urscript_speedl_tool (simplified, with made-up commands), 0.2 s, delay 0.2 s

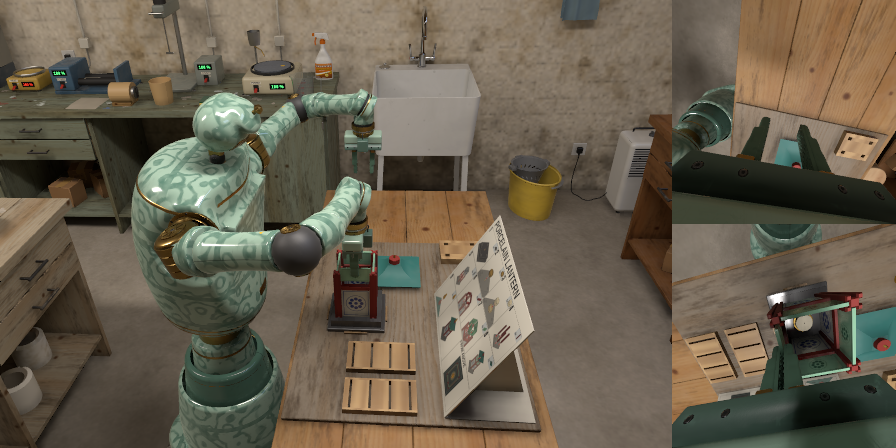R 12 825 1101, 0 100 0, 9 0 100, 3. L 54 775 1557, 0 100 1, 100 1 -9, 39. Base. Camera 1839, -2 53 85, 100 4 0

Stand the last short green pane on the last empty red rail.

right: speedl(in_tool([0.000, 0.001, 0.019, 0.00, 0.00, 0.00]), a=5)
right: rq_move(255)
left: speedl(in_tool([0.000, 0.000, 0.000, 0.00, 0.00, 0.00]), a=5)
left: rq_move(165)
set_base([0.000, 0.000, 0.00])
